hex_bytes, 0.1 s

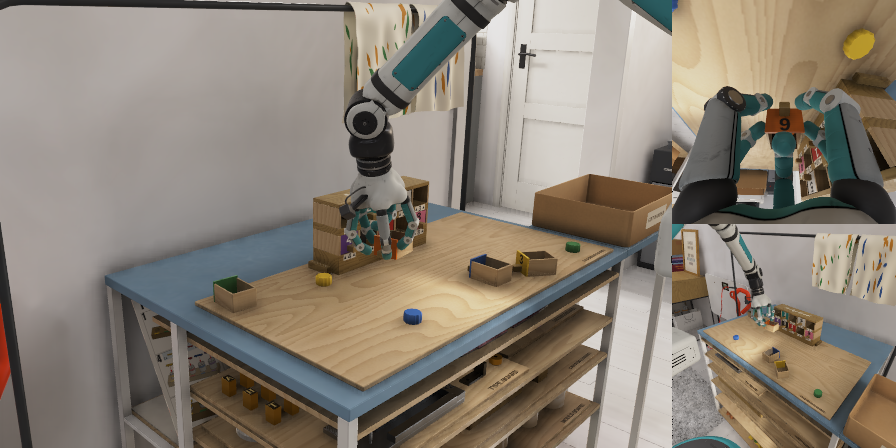R 94 393 1166, 16 96 23, -4 -23 97, 42, tips 0 -35 147, 33 -11 147, 20 25 148, 12 -17 93, -28 -10 147. Base. Camera 487, 0 30 96, 100 -1 0

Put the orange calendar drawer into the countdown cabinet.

75284F8317AB86365FD37800800800800800800800800800800800800800800800800800800
